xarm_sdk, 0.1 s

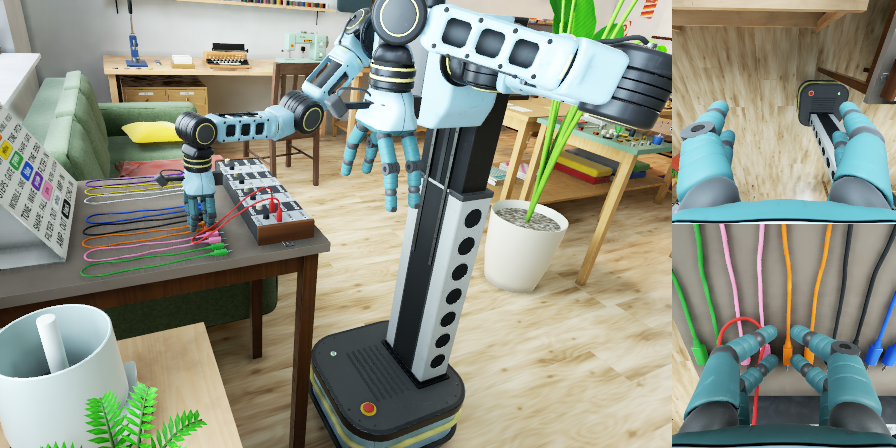R 552 -88 30, 2 -1 -100, 1 -100 1, 13, tips 19 -15 131, 19 15 131, -19 15 131, -19 -15 131. L 368 363 291, 0 0 -100, 0 -100 0, 112, tips 19 66 131, 19 -66 131, -19 -66 131, -19 66 131. Base. Camera 699 867 525, -42 -79 -46, -90 43 8
right.set_servo_cartesian([551.6, -87.6, 30.1, 179.6, -1.3, 0.8])
right.set_gripper_position(100)
right.move_thumb(18.7, -14.7, 131.1)
right.move_index(18.6, 14.6, 131.2)
right.move_middle(-18.6, 14.8, 131.1)
right.move_ring(-18.6, -14.8, 131.2)
left.set_servo_cartesian([368.0, 362.9, 290.7, 179.9, 0.1, 0.0])
left.set_gripper_position(850)
left.move_thumb(18.6, 66.1, 131.0)
left.move_index(18.6, -66.1, 131.0)
left.move_middle(-18.6, -66.1, 131.0)
left.move_ring(-18.6, 66.1, 131.0)
base.move(0.0, 0.0, 0.0)

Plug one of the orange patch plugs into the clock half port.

right.set_servo_cartesian([551.4, -89.1, 30.4, 179.7, -1.4, 0.8])
right.set_gripper_position(102)
right.move_thumb(18.7, -14.8, 131.2)
right.move_index(18.6, 14.9, 131.3)
right.move_middle(-18.6, 14.7, 131.3)
right.move_ring(-18.6, -14.6, 131.4)
left.set_servo_cartesian([367.9, 362.6, 290.7, 180.0, 0.1, 0.0])
base.move(-0.1, -0.1, 0.0)
